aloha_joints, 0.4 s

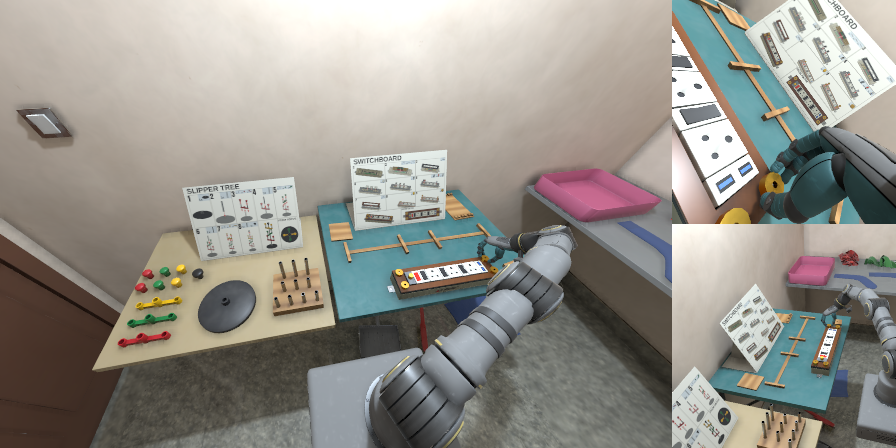R joints 65 64 5 45 35 67 -91, 408 -456 69, 0 0 -100, 96 26 0, 19, tips 13 21 104, 20 53 105, 5 53 105. Torso joints 519. Base. Head -10 44. Camera 21 143 695, 71 -12 -69, -17 -98 0
[1.136, 1.118, 0.082, 0.778, 0.607, 1.177, -1.591, 0.24, 0.013, 0.021, 0.104, 0.020, 0.053, 0.105, 0.005, 0.053, 0.105, 0.519, 0.000, 0.000, 0.000, -0.173, 0.766]

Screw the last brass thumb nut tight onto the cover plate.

[0.906, 0.766, -0.150, 1.411, 0.761, 0.481, -0.983, 0.02, 0.015, 0.039, 0.099, 0.018, 0.044, 0.102, 0.005, 0.045, 0.101, 0.518, 0.000, 0.000, 0.000, -0.173, 0.767]
